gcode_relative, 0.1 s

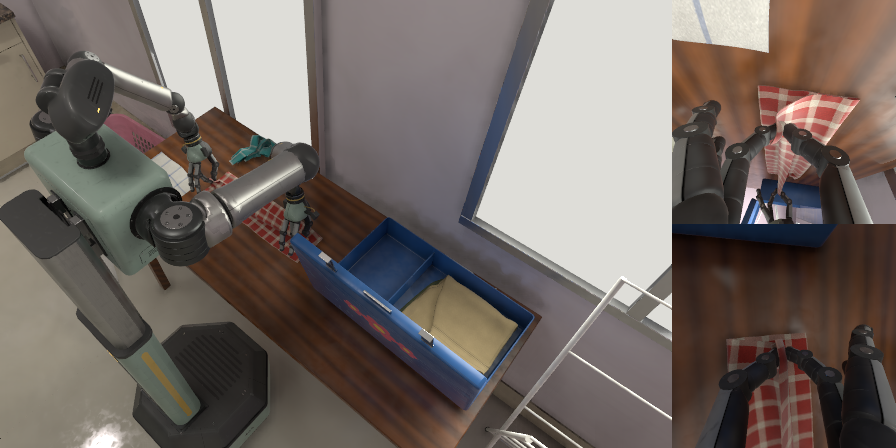R 483 -168 72, -20 -32 -93, -98 -1 21, 0, tips 0 -7 146, 23 84 143, 0 6 148, -23 78 145. L 469 282 57, -7 -43 -90, 100 1 -8, 0, tips 0 7 145, 23 -77 146, 0 -7 148, -23 -78 145. Base. Camera -183 -886 1452, 45 39 -80, 65 -76 0

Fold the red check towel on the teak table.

T1 G91 G1 X-6.3 Y-0.5 Z-6.2
T2 G91 G1 X-3.5 Y0.0 Z-4.3
